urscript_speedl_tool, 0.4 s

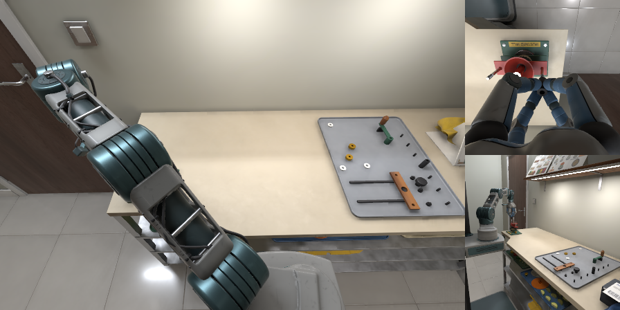R -357 530 430, 0 100 5, -73 -3 69, 11, tips 0 -16 156, 15 0 157, 0 14 156, -15 0 156. Base. Head -3 52. Camera 734, 0 78 62, 100 0 0

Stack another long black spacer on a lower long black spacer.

speedl(in_tool([0.000, 0.000, 0.022, 0.00, -0.09, 0.00]), a=5)
rq_move(255)
set_thumb([0.000, 0.000, 0.000])
set_index([0.000, 0.000, 0.000])
set_middle([0.003, 0.002, 0.001])
set_ring([0.000, 0.000, 0.000])
set_base([0.000, 0.000, 0.000])
set_head([0.00, 0.00])
